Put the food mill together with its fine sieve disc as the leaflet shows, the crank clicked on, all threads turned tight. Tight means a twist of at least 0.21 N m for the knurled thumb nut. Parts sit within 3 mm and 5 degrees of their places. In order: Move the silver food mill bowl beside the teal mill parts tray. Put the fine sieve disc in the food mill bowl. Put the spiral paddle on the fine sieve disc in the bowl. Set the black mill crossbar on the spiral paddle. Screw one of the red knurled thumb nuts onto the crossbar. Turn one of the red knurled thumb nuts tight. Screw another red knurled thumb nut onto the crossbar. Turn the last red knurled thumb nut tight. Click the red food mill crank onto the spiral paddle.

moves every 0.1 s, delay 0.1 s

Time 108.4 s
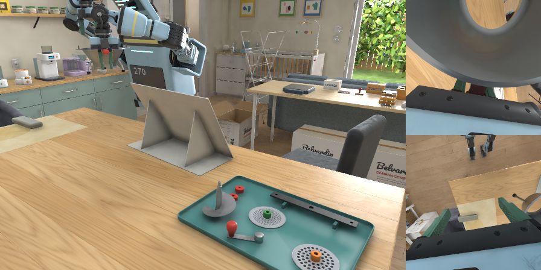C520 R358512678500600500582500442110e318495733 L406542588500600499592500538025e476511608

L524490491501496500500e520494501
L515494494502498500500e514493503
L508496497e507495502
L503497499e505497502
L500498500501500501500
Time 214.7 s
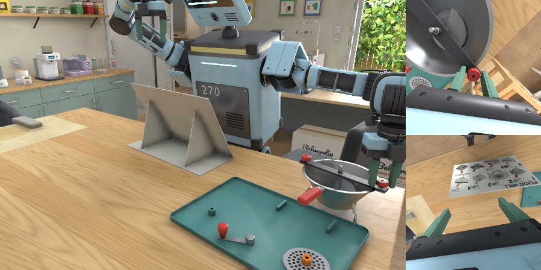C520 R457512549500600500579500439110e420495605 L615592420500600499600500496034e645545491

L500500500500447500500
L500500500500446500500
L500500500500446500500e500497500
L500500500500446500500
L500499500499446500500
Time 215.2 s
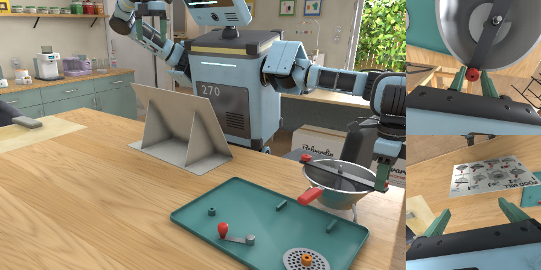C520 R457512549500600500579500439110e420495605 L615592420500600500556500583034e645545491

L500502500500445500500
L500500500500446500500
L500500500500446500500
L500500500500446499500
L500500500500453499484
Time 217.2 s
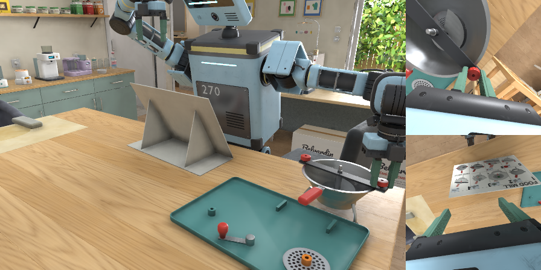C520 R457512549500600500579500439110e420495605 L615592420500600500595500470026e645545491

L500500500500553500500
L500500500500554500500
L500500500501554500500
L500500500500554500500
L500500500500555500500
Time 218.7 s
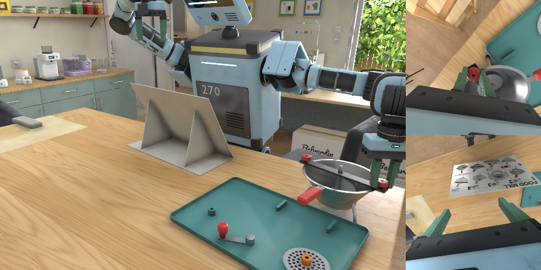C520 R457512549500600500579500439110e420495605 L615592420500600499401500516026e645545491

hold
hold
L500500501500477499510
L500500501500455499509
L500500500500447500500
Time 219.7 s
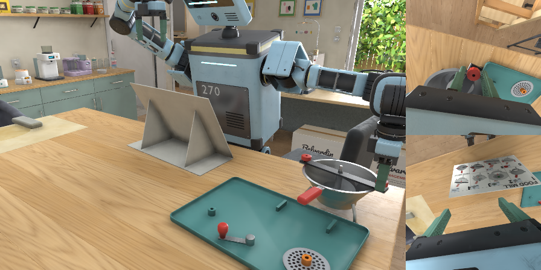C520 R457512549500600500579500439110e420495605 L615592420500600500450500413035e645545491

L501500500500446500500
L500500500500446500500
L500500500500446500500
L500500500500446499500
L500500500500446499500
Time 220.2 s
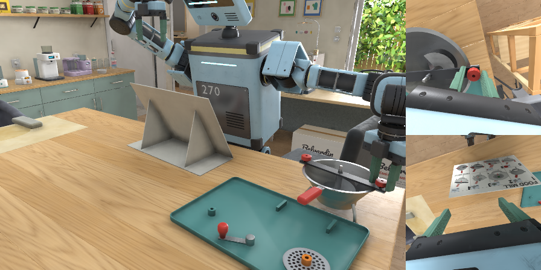C520 R457512549500600500579500439110e420495605 L615592420500600500548500412035e645545491

L499500500500446500500
L500500500499446500500
L500500500499446500500
L500500500500446500500
L500500500500447500500
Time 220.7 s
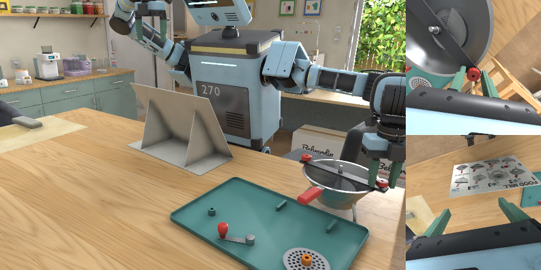C520 R457512549500600500579500439110e420495605 L615592420500600499600500496035e645545491

L500500500500447500500
L500500500500446500500
L500500500500446500500
L500500500500446500500
L500500500499446500500
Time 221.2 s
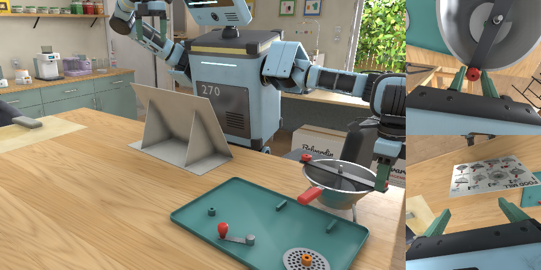C520 R457512549500600500579500439110e420495605 L615592420500600500557500582035e645546491

L500500500499445500500
L500499500500446500500
L500500500500446500500
L500501500500446499500
L500500500500453499484
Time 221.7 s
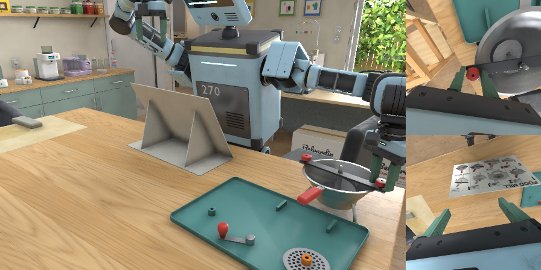C520 R457512549500600500579500439110e420495605 L615592420500600500459500591035e645546491

L500500500500491500500
L500500500500532501500
L500500501500551500500
L500500501500555500500
L500500501501554500500
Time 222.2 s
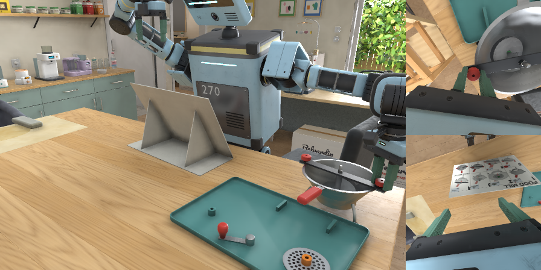C520 R457512549500600500579500439110e420495605 L615592420501600499483501599027e645546491

L499500500501554500490
L499500500501554500500
L499500501501554501500
L500500501501554501500
L500500501501554500500
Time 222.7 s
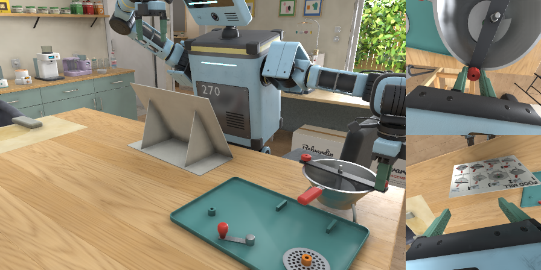C520 R457512549500600500579500439110e420495605 L615592420500600499575500566026e645546491

L499500501501554500500e499499499
L499500501501554500500
L500500501501555500500
L500500501501555500500
L500500501500554500500
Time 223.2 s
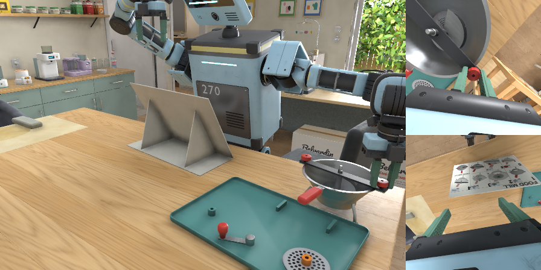C520 R457512549500600500579500439110e420494605 L615592420500600500595500469026e645545491

L500500500500553500500
L500500500500554500500
L500500500500555500500
L500500500501554500500
L500500500501553500500
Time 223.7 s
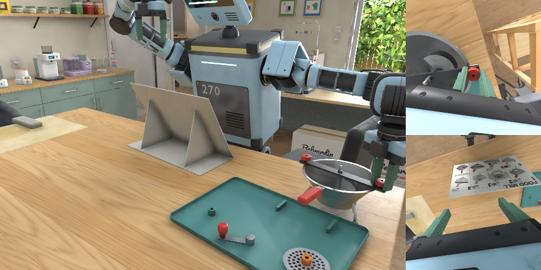C520 R457512549500600500579500439110e420494605 L615592420500600499523499403026e646545491

L500500500501554500500
L500500500501552500500
L500500500500539500500
L500500500500526500500
L500500500501519500500
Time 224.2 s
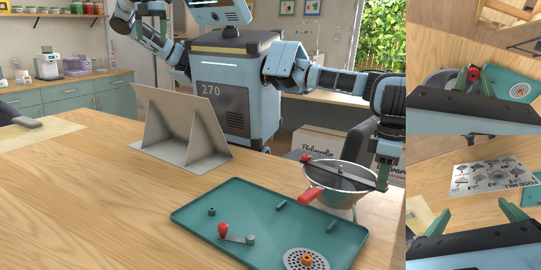C520 R457512549500600500579500439110e420494605 L615592420500600499441499419026e645545491

L500500500501517500500
L500500500500518500500
L500500500500521500500
L500500501500533500500
L500500501501546500500
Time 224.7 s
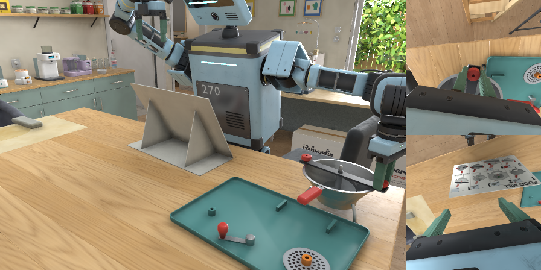C520 R457512549500600500579500439110e420494605 L615592420500600499415500447026e645545491

L500500500501553500500
L500500500500550500500
L500500500500532500500
hold
hold
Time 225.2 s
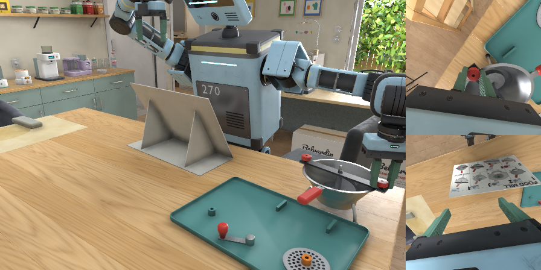C520 R457512549500600500579500439110e420494605 L615592420500600500402500520026e645545491

hold
L500500501500500500510
L500500502500496500508
L500500502500478499500
L500500501500459499500
L500500500500450500500
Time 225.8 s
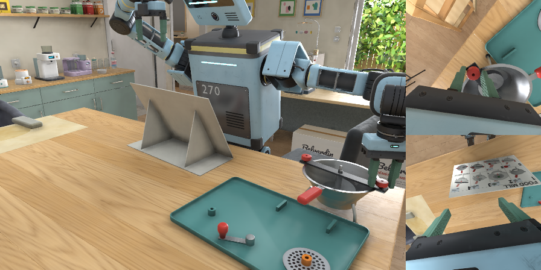C520 R457512549500600500579500439110e420494605 L615592421500600500400500507034e646545492

L500500500500448500500
L500500500500447500500
L500500500500448500500
L500500500500447500500
L500500500500448500500
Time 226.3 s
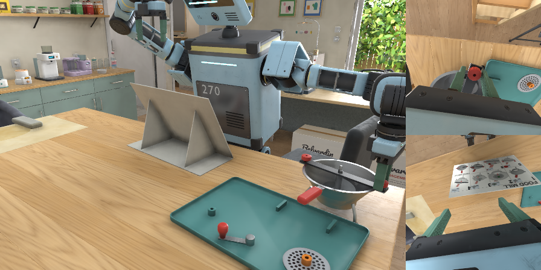C520 R457512549500600500579500439110e420494605 L615592421500600500438500421034e646545491

L500500500500448499500
L500500500500448499500
L500500500499448500500
L500500500499448500500
L500500500500448500500
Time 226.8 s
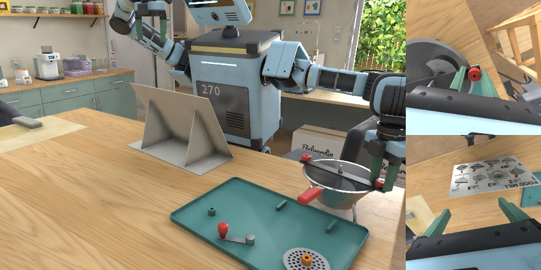C520 R457512549500600500579500439110e420494605 L615592421500600500531500405034e646545492

L500500500500448500500
L500500500500448500500
L500500500500448500500
L500500500500448500500
L500500500500448500500
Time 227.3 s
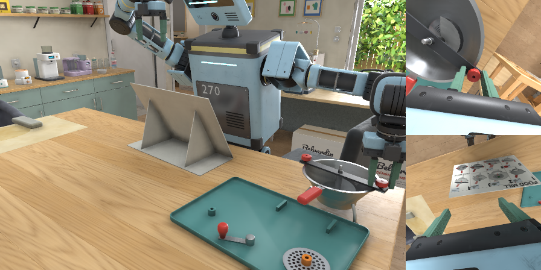C520 R457512549500600500579500439110e420494605 L615592421500600500597500474034e646545492

L500500500500448500500
L500500500500448500500e500497500
L500500500500448500500
L500500500500448500500
L500502500500448499500
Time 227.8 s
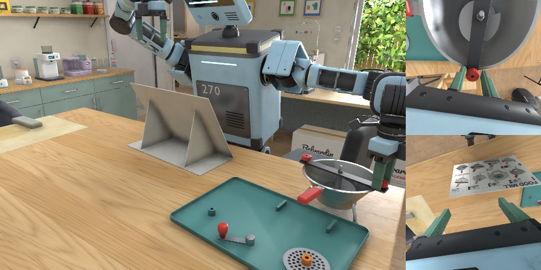C520 R457512549499600500579500439110e421494606 L615592421500600500575500566034e646544492

L500500500500455499484
L500500500500491500500
L501500500500529501500
L500500500500547500500
L500500500500551500500
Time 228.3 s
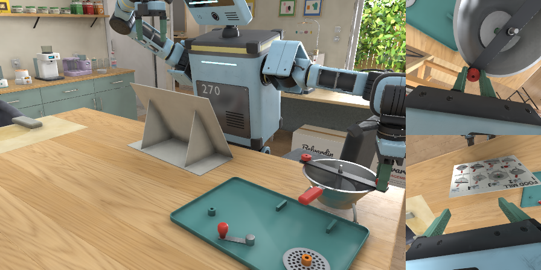C520 R457512549500600500579500439110e420494606 L615592421500600500547500588027e646545491

L500500499500550501500
L500500500500550501500
L500500500500550500500
L499500499500550500500
L499500500500550501500
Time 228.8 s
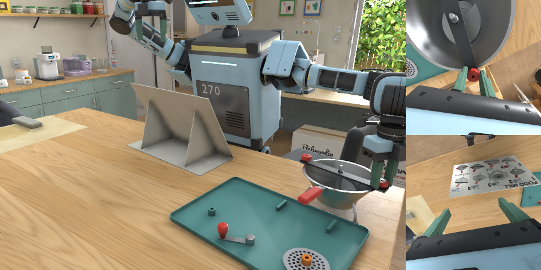C520 R457512549500600500579500439110e420494606 L616592421501600500599500512027e646544492

L499500500501547500500
L499500501501529500500
hold
L500500501500502500500
hold
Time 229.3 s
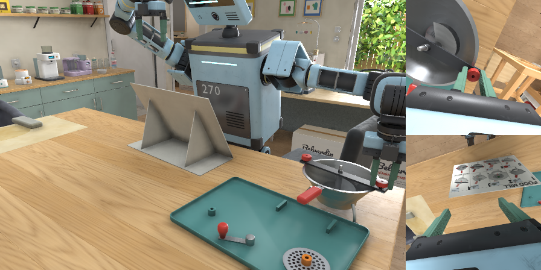C520 R457512549500600500579500439110e420494606 L615592421500600500587499451027e646545492

L499500501
L499500501500501500500
L499500501501508500500
L499500501501515500500
L499500501500519500500
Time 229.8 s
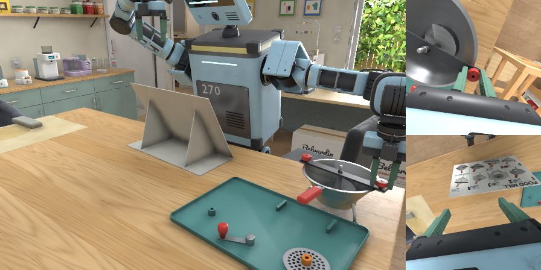C520 R457512549500600500579500439110e420494606 L616592421500600500584499446027e646545491

L499500501500519500500
L499500501501514500500
L499501501501509500500
L499500501500507500500
L499500501500506500500
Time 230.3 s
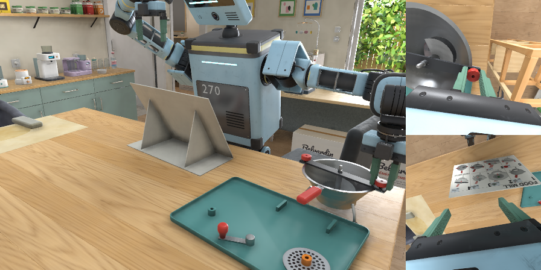C520 R457512549500600500579500439110e420494606 L615592421500600500566499425027e646545491

L499500501500506500500
L499500501501507500500
L499500501501512500500
L499500501500517500500
L499500501500519501500
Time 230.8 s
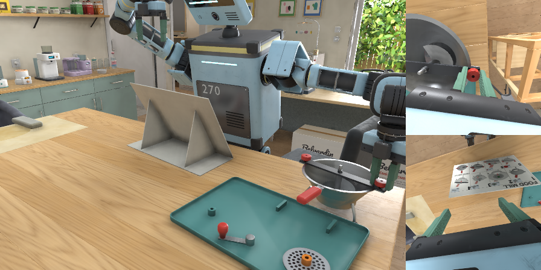C520 R457512549500600500579500439110e420494606 L615592421501600500553499415027e646545491

L499500501501519500500
L499500501501514500500
L499500501500509500500
L499500501500507500500
L499500501501506500500
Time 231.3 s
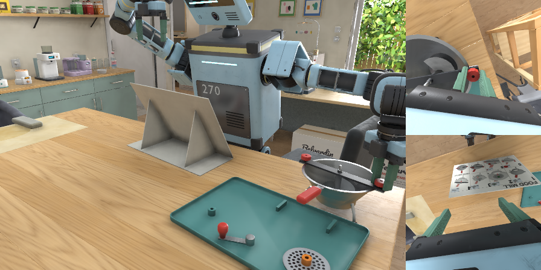C520 R457512549500600500579500439110e420494606 L615592421500600499527499404027e646544492

L500500500500500500500
hold
hold
hold
hold
L500499500500501500500
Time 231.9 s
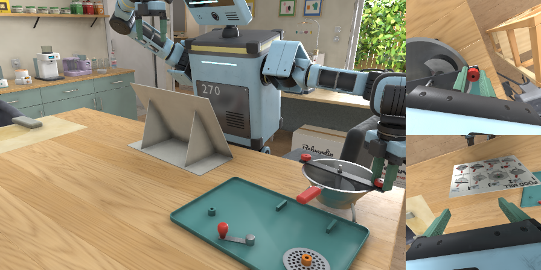C520 R457512549500600500579500439110e420494606 L615592421500600499524499403027e646545492

L500499500500506500500
L500499500500511500500
L500500500500513500500
L500499500500514500500
L500499501500514500500
